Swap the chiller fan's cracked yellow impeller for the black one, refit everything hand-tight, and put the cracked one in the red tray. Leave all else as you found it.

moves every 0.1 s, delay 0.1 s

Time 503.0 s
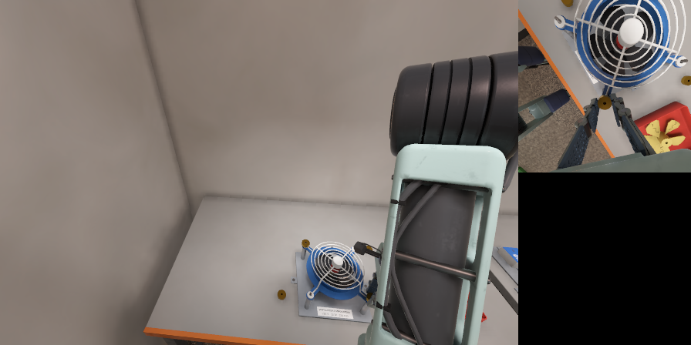C536 R586664324500600500541500591027e549518299

R501502499499561499500
R501502499499561499500
R501502499499561499500
R500502499499561499500
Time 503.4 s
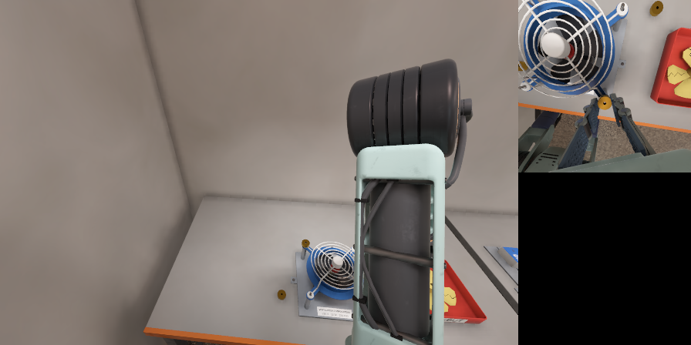C536 R586664324500600500597500525027e541521304

R500502499499556499500
R500502499499535499500
R500502499499514499500
hold
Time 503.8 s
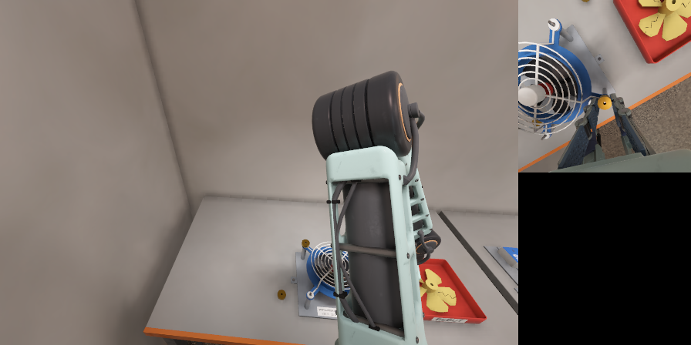C536 R586664324500600500592500462027e534525309

hold
R500502499500500500510
R500502499500500500508
hold
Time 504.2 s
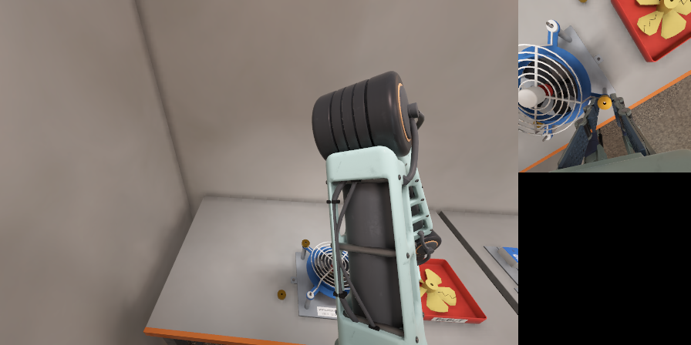C536 R586664324499600501592501461031e534525309

hold
R500500500499496500500
R500500500499475500500
R500500500500453500500
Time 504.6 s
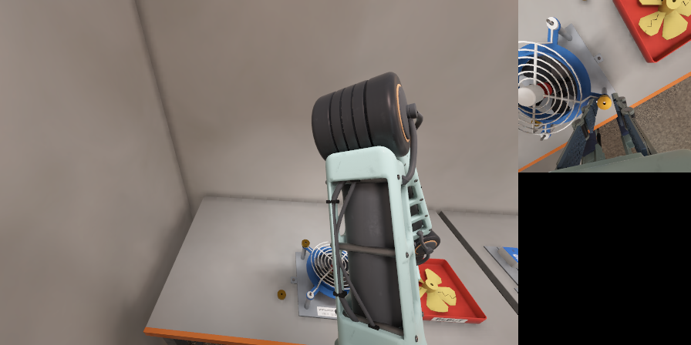C536 R586664324500600499594500467035e534525309

R500499500501442500500
R500499500500440500500
R500500501500440501500
R500500501500441501500
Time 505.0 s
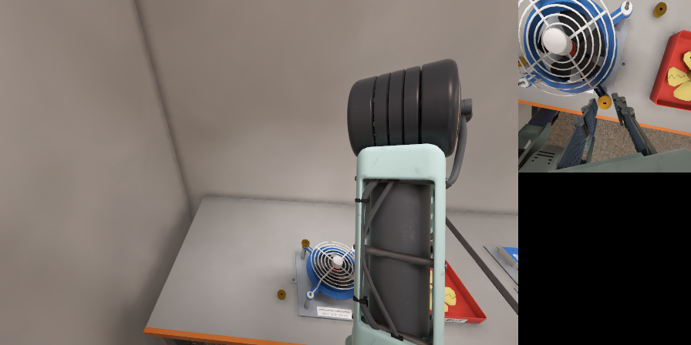C536 R586664324500600500587500550035e541521304

R501500500500440501500
R500500500500441500500
R500500500500440500500
R500500500500441501500
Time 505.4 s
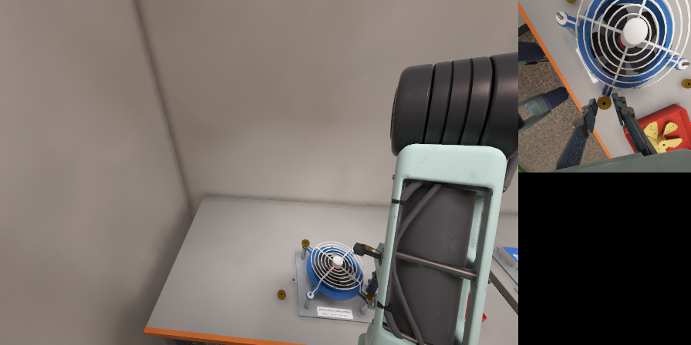C536 R586664324500600500516500599035e549518299

R500500500500440501500
R500500500500441500500
R500500499500441500500
R500499500500441501500
